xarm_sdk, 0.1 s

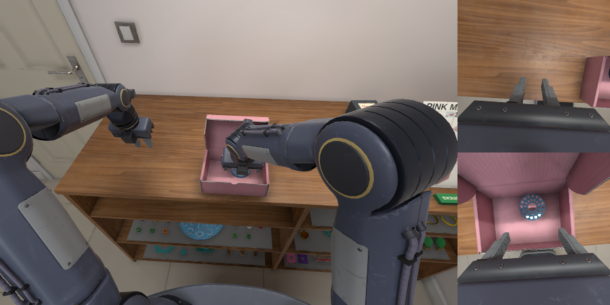R 500 -5 114, 38 0 -93, 0 -100 0, 94. L 546 323 157, 26 -1 -97, 0 -100 1, 30. Base. Camera 52 8 683, 67 4 -74, 7 -100 0
right.set_servo_cartesian([500.0, -4.9, 114.4, 180.0, -22.2, 0.0])
right.set_gripper_position(728)
left.set_servo_cartesian([546.3, 322.7, 157.2, 179.4, -15.0, 0.0])
left.set_gripper_position(231)
base.move(0.0, 0.0, 0.0)

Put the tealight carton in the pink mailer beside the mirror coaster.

right.set_servo_cartesian([492.2, -39.9, 121.3, 179.8, -20.7, 0.5])
right.set_gripper_position(682)
left.set_servo_cartesian([545.6, 321.6, 158.6, 179.8, -15.0, 0.0])
